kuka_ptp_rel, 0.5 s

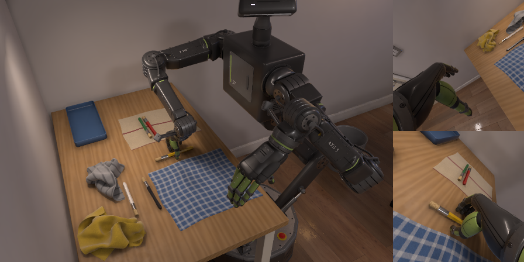R joints 88 4 -116 99 -94 101 5, 365 -58 795, 0 1 -100, 3 -100 -1, 40, tips 15 19 125, 21 74 125, 4 74 125, -13 75 121, -28 77 109. L joints -8 70 52 121 81 -102 15, 338 457 1065, 0 0 -100, -100 0 0, 96, tips 15 12 123, 21 -106 124, 4 -106 125, -13 -107 122, -28 -104 102. Torso joints 382. Base. Camera 677 915 1672, -31 -73 -60, -91 42 -4

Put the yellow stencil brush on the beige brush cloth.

R: PTP_REL {A1 0.07, A2 0.02, A3 0.06, A4 0.06, A5 0.07, A6 0.05, A7 0.01}
R: GRIP(27.0)
R: SET_thumb({thumb_x -0.1, thumb_y 8.2, thumb_z 0.0})
R: SET_index({index_x -0.1, index_y -5.0, index_z 0.0})
R: SET_middle({middle_x 0.0, middle_y -5.1, middle_z 0.0})
R: SET_ring({ring_x 0.0, ring_y -4.1, ring_z 0.0})
R: SET_little({little_x 1.0, little_y -5.2, little_z 0.0})
